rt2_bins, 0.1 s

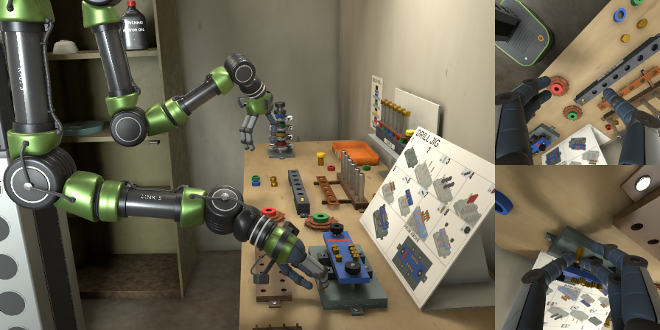R 556 -246 48, 63 15 -76, -54 79 -29, 11, tips 0 -11 146, 12 27 147, -12 8 145. L 482 297 201, 0 0 -100, 77 64 0, 78, tips 0 48 146, 12 -47 147, -12 -47 147. Base. Camera 410 -1038 531, 2 96 -29, 100 -3 -4

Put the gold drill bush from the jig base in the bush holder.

0 128 128 128 128 128 128 255 128 128 128 128 128 128 128 128 128 128 128 128 128 128 128 96 128 128 128 128 128 128 128 128 128 128 128 128
